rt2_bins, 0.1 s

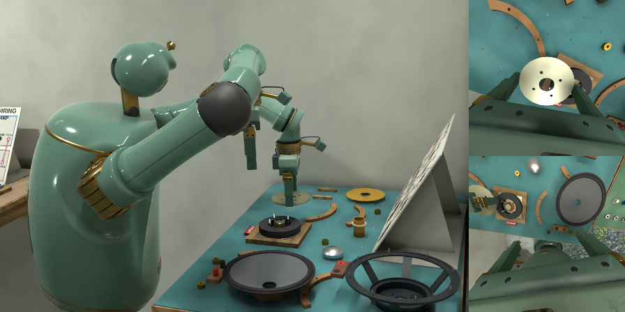R 405 -76 264, 0 0 -100, 0 -100 0, 110. L 516 142 87, 0 0 -100, -20 -98 0, 102. Base. Camera 364 -1326 616, 0 96 -27, 100 -2 -7

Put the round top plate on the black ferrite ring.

0 128 128 128 128 128 128 0 120 115 126 128 128 128 43 128 128 128
